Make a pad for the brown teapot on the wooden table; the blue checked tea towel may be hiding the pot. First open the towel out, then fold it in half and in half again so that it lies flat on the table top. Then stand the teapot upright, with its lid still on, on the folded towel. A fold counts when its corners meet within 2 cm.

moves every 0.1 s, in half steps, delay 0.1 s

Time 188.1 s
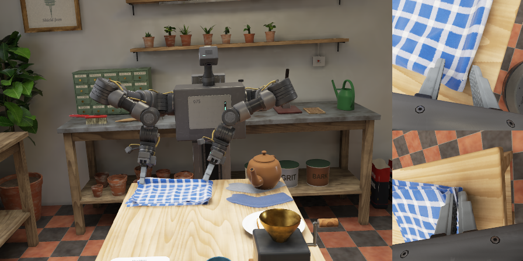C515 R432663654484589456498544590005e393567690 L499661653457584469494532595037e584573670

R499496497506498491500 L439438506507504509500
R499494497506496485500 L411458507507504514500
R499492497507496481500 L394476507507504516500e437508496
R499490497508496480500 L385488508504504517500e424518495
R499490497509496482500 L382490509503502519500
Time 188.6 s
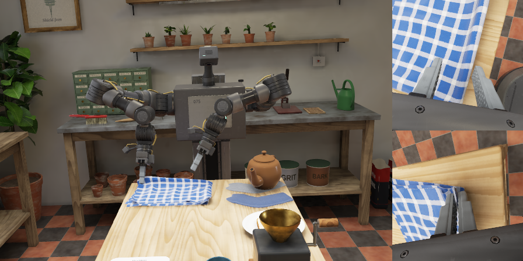C515 R432662654494592461501539592005e384569697 L481649654448582476495525597045e573570671

R501490498507498483500 L384490510503502519500
R501492498504498489500 L392494506501502518500
L406504503500502515500
R500500500501500498500 L426516501500502511500
L455522499
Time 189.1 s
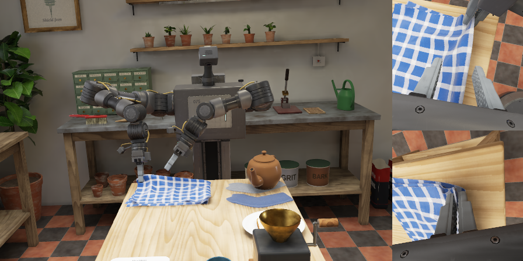C515 R431661653504594465502535594005e379570701 L457648655438575478493523597045e559576670

L479520498
L494512498
L498504499
hold
hold
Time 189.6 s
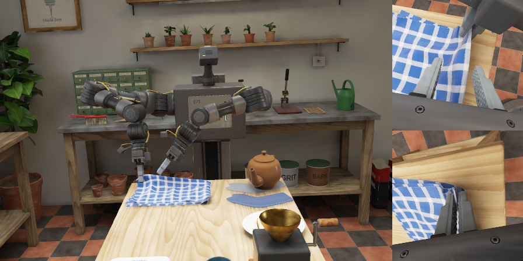C515 R432661653504594465503535594005e379570701 L450652655436574478493523597045e554581670

L499516502508502501500
L497532501517506500500
L498542499522508500500
L498540499520508499500
L499526502
L499510502504502500500
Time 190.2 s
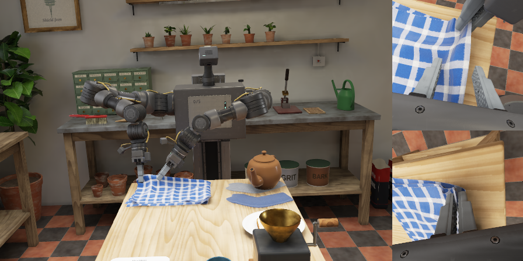C515 R431661653504594465503535594005e379570701 L450659655435576490498511599045e554587669

hold
L500500500500500500476
L501500498
hold
hold
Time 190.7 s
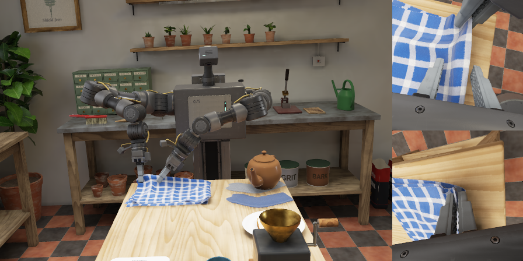C515 R431661653504594465503535594005e379570701 L450660655435576492499509600032e554589669

L500500500500500500497
hold
L500500500500500500491
L500500500500500500491
L500500500500500500494
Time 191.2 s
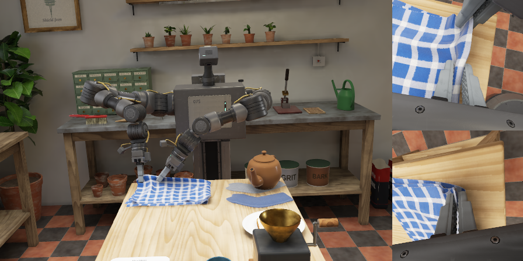C515 R431661653504594465503535594005e379570701 L450660655435576492498509600013e554589669

L500500500500500500494
L500500500500500500494
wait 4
R500498500500500500510
R500498500500500500509
hold
hold
R502498501502500501516
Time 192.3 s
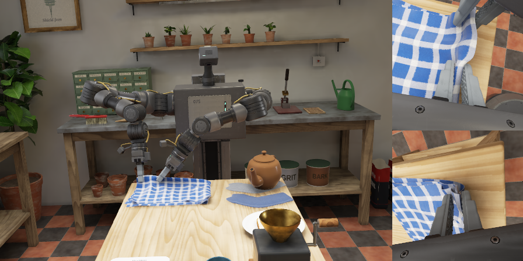C515 R431661653504594465503535594014e379570701 L449660655435576492498509600012e554589669

hold
R498482499503500499500
R494456498504500500500
R490442477509500499496
R492446445514500501500 L501498503
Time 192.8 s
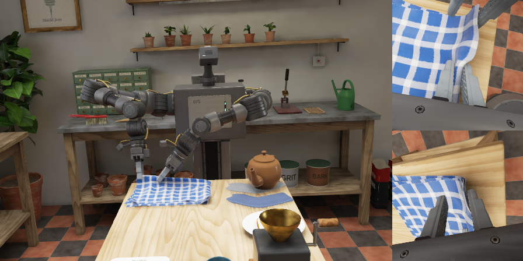C515 R431655653504594467503533594030e379568702 L449660654435576492498509600012e554589669

R495466410518500503492e558472457
R501488390520500504500
R503504380518500503495
R504512383517500505500
R500520392517500505497
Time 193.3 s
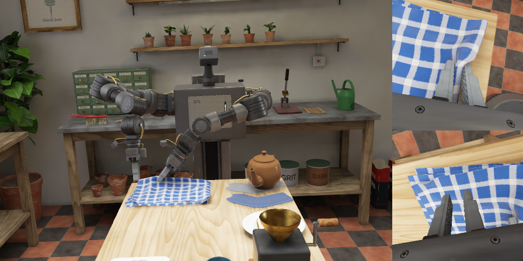C515 R431650630502598482502518598017e392564692 L450660655435576492498509600012e554589669

R499532407520500504500
R495544431521502502500
R493550458519500501500
R489548480513500501500
R488540491
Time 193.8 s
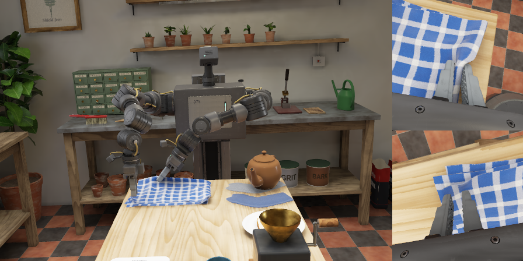C515 R430659612500600499502501600014e420574675 L450660655435576492498509600012e554589669

R490530494
R491522494
R493514495
hold
hold
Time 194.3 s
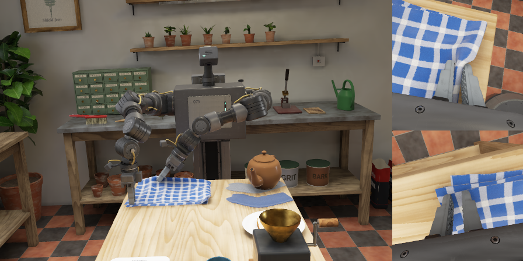C515 R428665611500600500502500600014e424581673 L450660655435576492498509600012e554589669

hold
R500492500
R497476501
R490464509496504505493
R480464522492512514494
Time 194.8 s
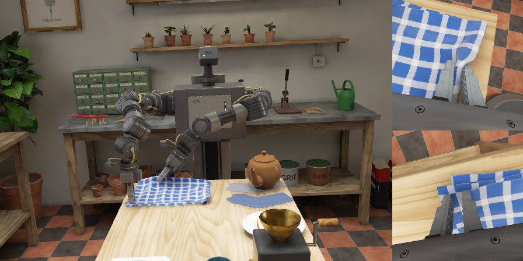C515 R428662611500600500502500600014e424580673 L450660655435576492498509600012e554589669

R472470532487518521486
R471480534485520522500
R478486528487516516500
R490494513493508508500
R496498505
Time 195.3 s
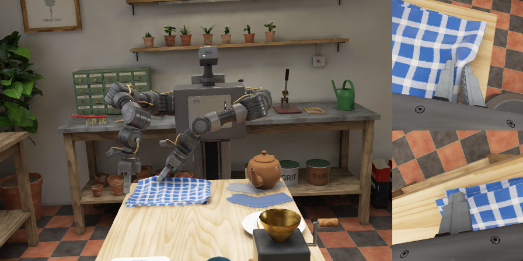C515 R422657618485598490515512598000e411571679 L449660655435576492498509600012e554589669

R500500500
hold
hold
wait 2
R496514494507502503500
R491528490515502506500
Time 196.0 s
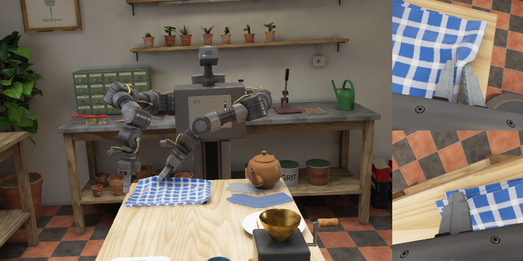C515 R422657617485598490515512598000e411571679 L450660655435576492498509600012e554589669

R489542485519502507500
R491544486517502505500
R495538491511502504500
R497524497
R500510500
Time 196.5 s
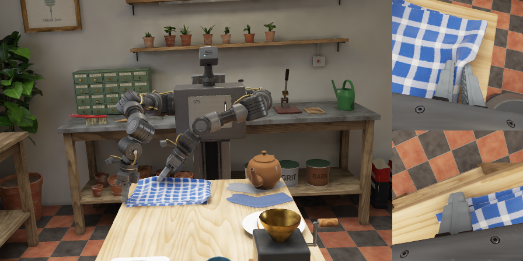C515 R420665615481598503516500599000e426581672 L450660655435576492498509600012e554589669

hold
L499502502
L501502507
L504502512
L506504513
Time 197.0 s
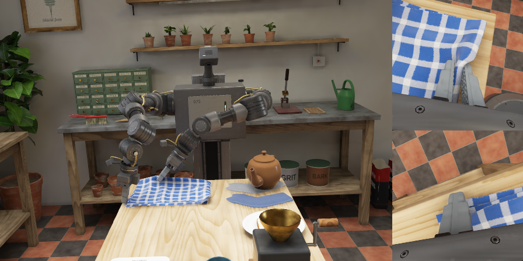C515 R420666615480598503516501599000e427582672 L450660656435576492498509600012e554589669

L504504512
L503504510
L502502505
hold
L500500500
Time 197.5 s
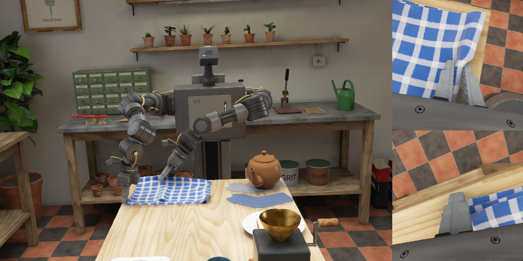C515 R420666615480598503516501599000e427582672 L451661658435576492498509600012e555589669

hold
L498500499
hold
hold
hold
L498500499
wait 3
R499510497
R500508494
R502508490
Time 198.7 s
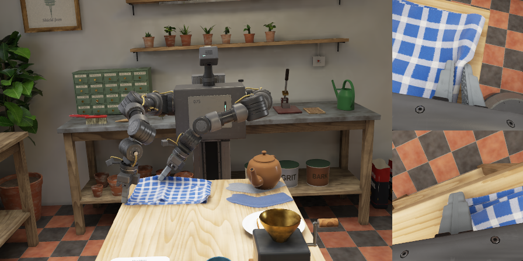C515 R420666615480598503516501599000e427582672 L451661659435576492498509600012e555589669

R503508488 L499502497
hold
L501500498500500500510
R498496499 L500500500500500500508
R500484500 L499500502500500500528
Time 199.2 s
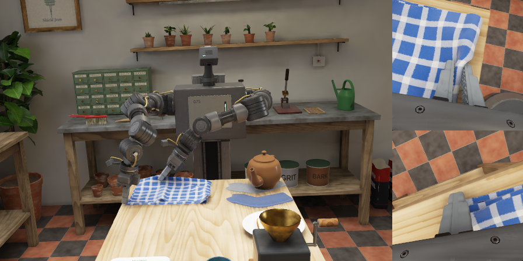C515 R420666613480598503516500599000e430583671 L450661659435576492498509600012e555589669

R502466505495496496500 L499500504
R509456514492494493500 L501492507
R516458526484490487500 L505468504501494496500
R522470532478486485500 L509442499502486494494e499444508
R524478536473484483500 L520434482504476491500
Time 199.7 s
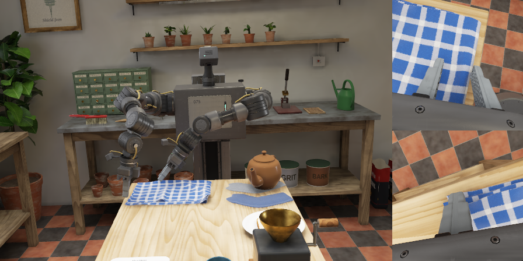C515 R422658616485599495512506599000e413573678 L451657659436577491496508600040e555584670

R526480536473484483500 L530442469504468489485
R524484531478486485500 L539462455506460491500
R519488523483490489500 L542478448507458494491
R510496513 L546490443507456494500
R505500504497498497500 L545492441504456495493
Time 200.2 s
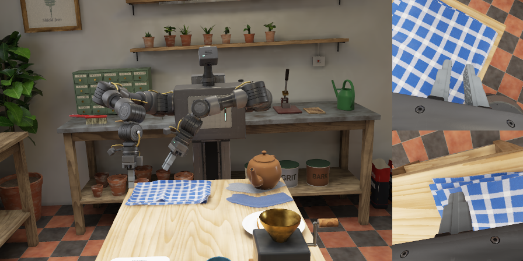C515 R427654623498597477503523597000e395570687 L458647652445581479471505596017e556575671

L542494444503456497500
L541494445503456499497
L538496442503456499500
L535500439502456501495
L527512433502456501500
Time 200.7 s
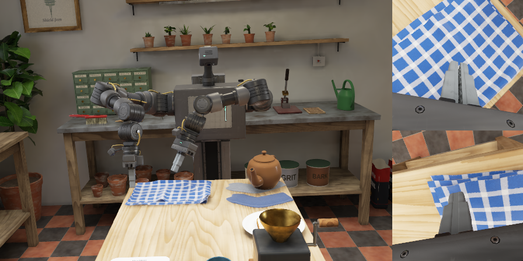C515 R427654624499597475502525597000e394570689 L468645638457583464439503579002e557573671

L518522429502456501500
L509528424500456500500
L506532421500456500500
L502534419499458502500
L502534419497458503500
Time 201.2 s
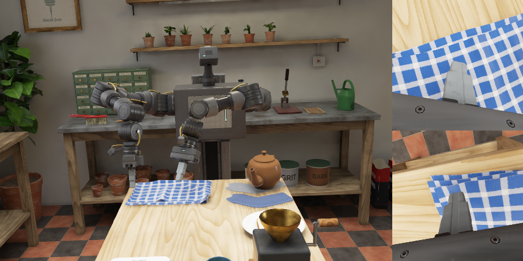C515 R427654624499597475502525597000e394570689 L473650620472583452414501552000e549578672

L502530430496464505500
L503524445497470503500
L502512468497484503500
L501506487497494501500
hold
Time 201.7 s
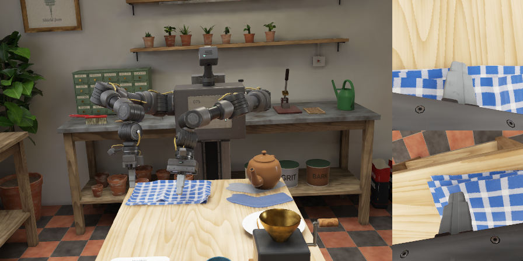C515 R427655623499597476502525597000e394570688 L474657605484582445404500527000e535588676

R502498501 L500500500
hold
hold
hold
L501498503
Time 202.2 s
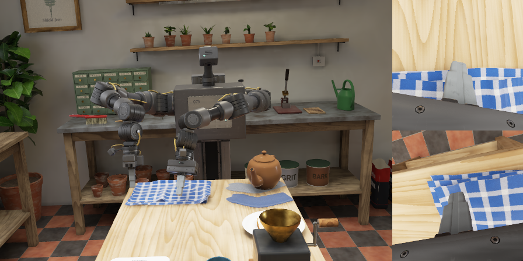C515 R427654624499597475502525597000e394570689 L474657605484582444404500526000e535588676

R501498503
hold
hold
R500500500
hold
R500504494502500501500 L501512498
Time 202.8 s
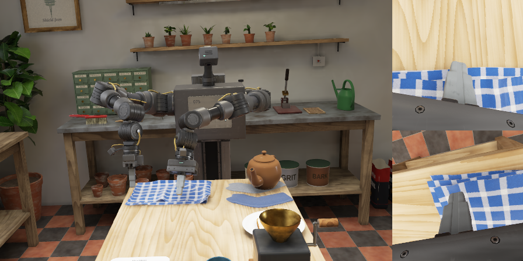C515 R427654624499597475502525597000e394570689 L474657605484582444404500526000e535588676

R502510484506500500500 L501536498
R504520469513500501500 L501550498
R507530455518500499500 L501546498
R506540457518500499500 L499526497
R504544474511500500500 L500512500
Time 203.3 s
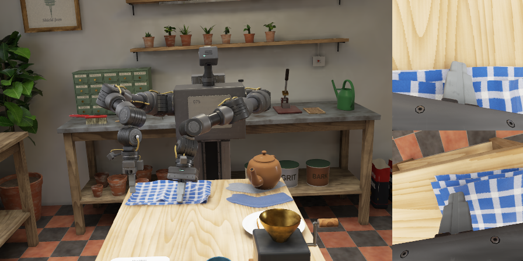C515 R429660616500599486502514599000e405574681 L474665605484581444404499526000e535593675

R502540490
R500530496
R499516497500500500500
hold
R498506499
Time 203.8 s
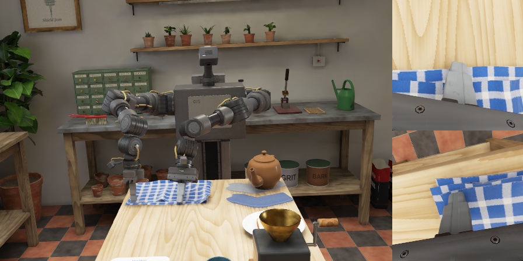C515 R429665615500599488502512599000e408578678 L474665605484581444403500526000e535593675

R495506496
R490504492
R487504490
R485506490
R487506490
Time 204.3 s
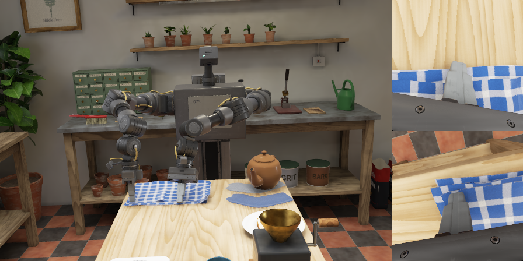C515 R427665614500599488502512599000e408579678 L474665605484581444404499526000e535593675

hold
hold
R496498499
R496486499
R497470503 L500496500
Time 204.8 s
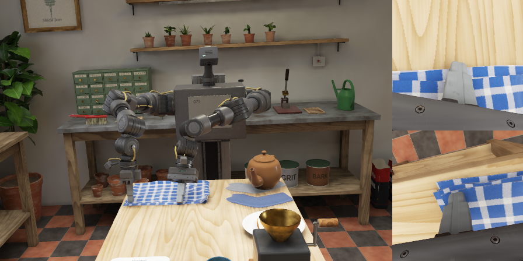C515 R426665613500599488502512599000e408579678 L474665605484581444404499526000e535593675

R501452513496500500500 L500478500
R501448530489500500500 L500460500
R499452551485500500500 L501448503
R498462558483500500500e430468552 L500456504
R500472548487500501500 L499476502
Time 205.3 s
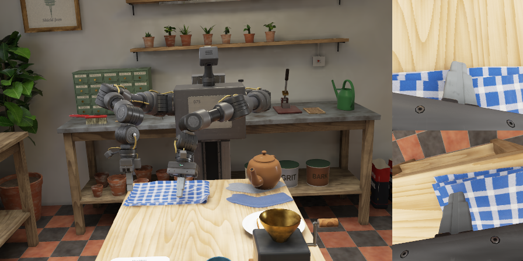C515 R426655620499598481502519598000e400572684 L474657605484581444404500526000e535589676

R501484529491500501500 L501494498
R504494512
hold
hold
hold
R503510486504500500500 L498526499
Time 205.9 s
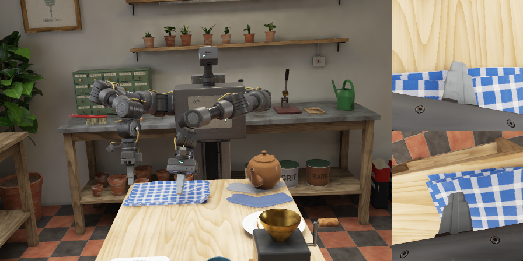C515 R426652625499597475502525597000e392569690 L474656605484582444404500526000e535587676

R507522471509500499500 L496552499
R512536449515500500500 L496558499
R514546439520500499500 L499542497
R512550453515500500500 L500522500
R508550475508500501500
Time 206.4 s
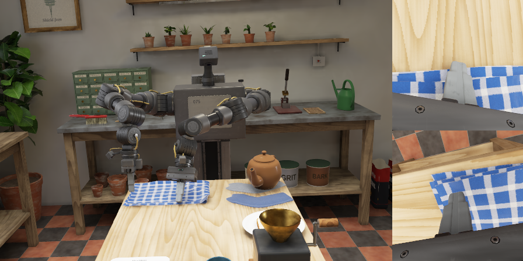C515 R428658617500599484502516599000e403573682 L473665604484582444404500526000e534593676

R501540492 L502508501
R498528495500500500500
hold
hold
R496506499 L504508500
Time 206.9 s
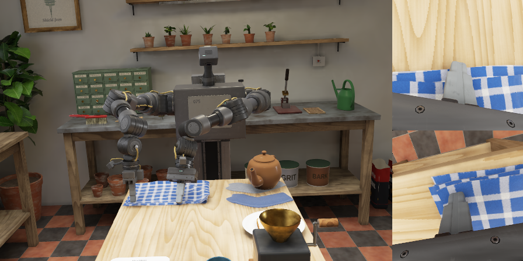C515 R429665614500599488502512599000e409579678 L473665604484581444404500526000e534594676

R492506499
R488504497 L506508500
R486506497 L507508499
R488506497
R492504499
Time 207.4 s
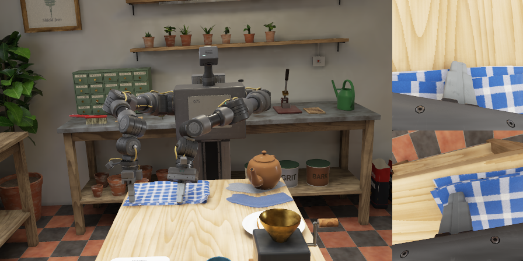C515 R427665613500599488502512599000e408579678 L474665605484581444404499526000e535593675

R496492499
R497480501 L504504500
R498460510497500501500 L504488500
R497448523493500501500 L504468500
R494448541487500501500e436458546 L503452499
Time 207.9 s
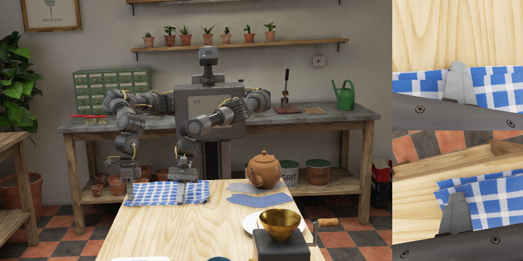C515 R426662614499599487502513599000e407577679 L474664604484581444404499527000e535593675

R491456555483500500500e424462556 L501448503
R492468553485500500500 L499464502
R495478539489500500500
R499490519494500500500
hold
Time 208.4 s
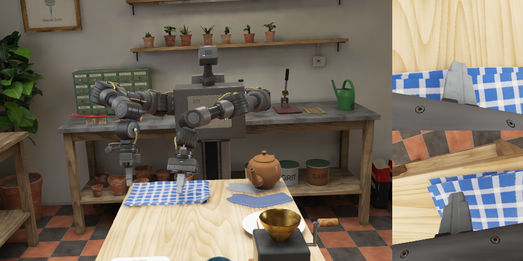C515 R424652625499597475502525597000e391569691 L474655605484582444404500526000e536587676

hold
hold
hold
R488474514504500500500 L510484513503500499500
R473448530509500499500 L523466524505502498500
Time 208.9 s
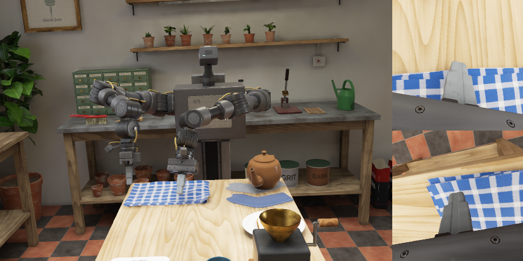C515 R424652625499597475502525597000e391569691 L474656605484582444404500526000e536587675

R454428550511500500500 L539440543510504497500e556438488
R442428565511500500500 L552428558512504496510e566426490
R437438565511500500500e465454559 L566424567515506495508
R441454556509500499500e472458553 L575434571515506495514
R465474533 L581446571515506495500e591436498
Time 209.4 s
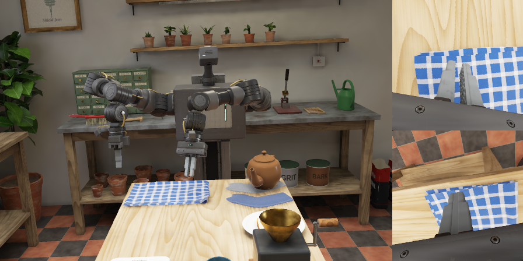C515 R412636638500599483502517599000e384561701 L485641617485586452405500530010e549574673

L586456569515506495513e589424510
R499500502502500501500 L590462571516508493500e585414523
L593464574516508493509e587424526
L592466576516506493500e589442525
R500498500 L592464576516506493509e587442531
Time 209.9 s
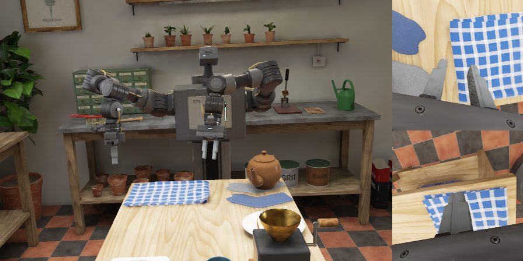C515 R409634640500599485502515599000e382558705 L506630634486592462406500535030e571556676

L593464574514508493500e587446537
L591464573513508494508e588456538
L594468572515508495500e591470536
L597470569515508495506
L605478559516508493500
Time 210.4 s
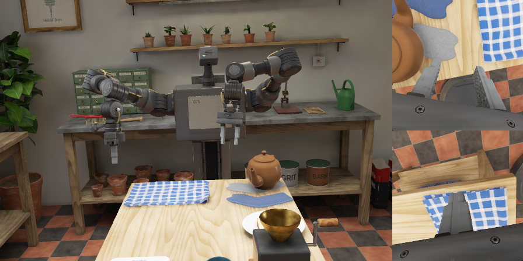C515 R409634640500599485502515599000e382558705 L530621654488596474409500542053e597544687

L610490548514508493500e592478550
L614504533513508494500e592488550
L615516518510508496500e591506543
L614528505510508496500
L613534493509508495503
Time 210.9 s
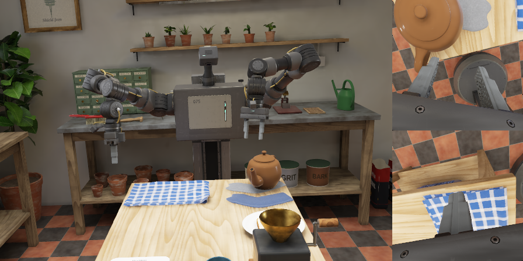C515 R409634641500599485502515599000e382558705 L554622661490598483412499547053e615542696

L594532490506508496500
L568524493503506497500
L536514497
L513504499501500498500
hold
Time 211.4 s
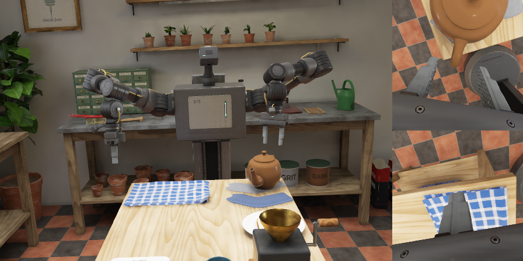C515 R409634640500599485502515599000e382558705 L572628660492599487414499551056e629550701

hold
hold
hold
hold
hold
L497518497
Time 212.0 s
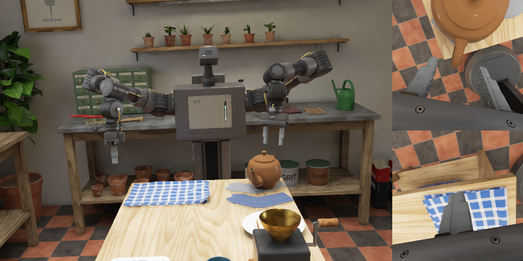C515 R409634640500599485502515599000e382558705 L572628660492599487414500551056e629550701

L494540493
L491566490e490530470
L488582487e486538464
L488584487e486542464
L490580487
